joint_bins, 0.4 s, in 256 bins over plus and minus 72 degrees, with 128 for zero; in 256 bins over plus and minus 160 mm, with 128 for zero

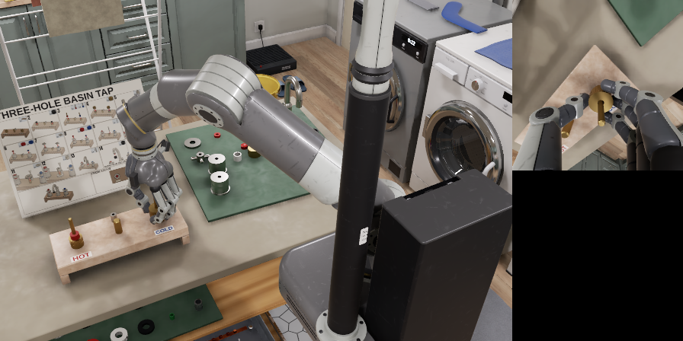R joints -63 43 -40 96 16 63 134, 541 317 98, 0 0 -100, -78 -62 0, 34, tips 0 -25 176, 30 13 175, 0 33 180, -30 16 175. Torso joints 814. Base. Camera -552 558 1054, 71 -35 -61, -45 -89 -2

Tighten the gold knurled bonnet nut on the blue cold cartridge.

125 130 124 128 132 130 142 32 128 129 128 128 127 128 128 128 128 128 127 128 128 128 128 128
